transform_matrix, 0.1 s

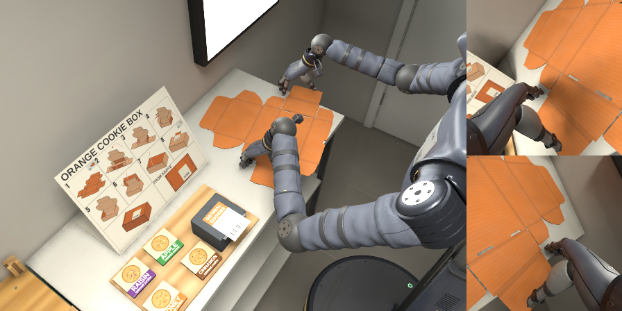R 601 -384 877, -15 -20 -97, 87 44 -23, 96, tips 15 -12 123, 21 106 124, 3 107 125, -13 107 122, -28 104 102. L 531 11 877, -22 13 -97, -97 11 23, 96, tips 15 12 123, 21 -106 124, 3 -107 125, -13 -107 122, -28 -104 102. Base. Camera 156 757 1962, 35 -53 -78, -85 -53 -2
right matrix: -0.469 0.870 -0.154 0.601 0.876 0.436 -0.204 -0.384 -0.110 -0.231 -0.967 0.877; gripper: 0.096; thumb: 0.015 -0.012 0.123; index: 0.021 0.106 0.124; middle: 0.003 0.107 0.125; ring: -0.013 0.107 0.122; little: -0.028 0.104 0.102
left matrix: -0.136 -0.966 -0.218 0.531 -0.985 0.109 0.133 0.011 -0.105 0.233 -0.967 0.877; gripper: 0.096; thumb: 0.015 0.012 0.123; index: 0.021 -0.106 0.124; middle: 0.003 -0.107 0.125; ring: -0.013 -0.107 0.122; little: -0.028 -0.104 0.102
base: 0.000 0.000 0.000

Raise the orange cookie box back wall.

right matrix: -0.471 0.865 -0.173 0.589 0.876 0.436 -0.206 -0.379 -0.103 -0.248 -0.963 0.876; middle: 0.004 0.107 0.125
left matrix: -0.129 -0.965 -0.227 0.525 -0.987 0.102 0.126 0.006 -0.099 0.240 -0.966 0.876; middle: 0.004 -0.106 0.125
